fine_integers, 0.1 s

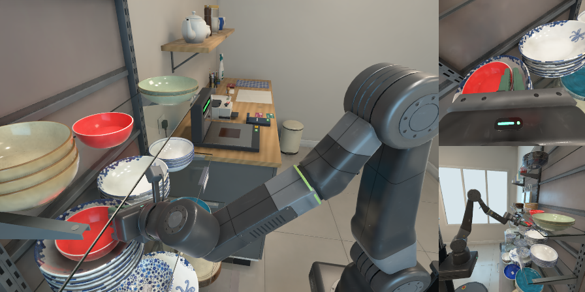R 683 57 125, 85 -39 -36, -49 -83 -26, 6. Camera 409 408 519, 12 -86 -50, -99 -15 2
68279,5700,12475,23711,-8723,17236,645

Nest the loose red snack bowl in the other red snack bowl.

68275,5698,12415,23720,-8698,17256,0
